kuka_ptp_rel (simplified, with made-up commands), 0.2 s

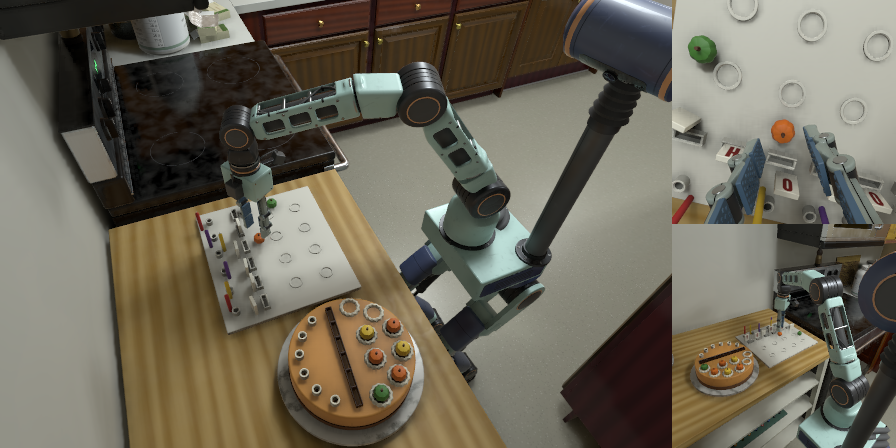R joints 7 30 -14 77 7 74 -51, 562 -146 956, 0 1 -100, -50 86 1, 43. Torso joints 228. Base. Camera 672 581 1759, -27 -61 -75, -92 39 1

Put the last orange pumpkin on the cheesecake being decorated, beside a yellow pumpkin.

PTP_REL {A1 0.04, A2 -0.12, A3 0.04, A4 1.37, A5 0.00, A6 -1.66, A7 -0.15}
GRIP(39.4)
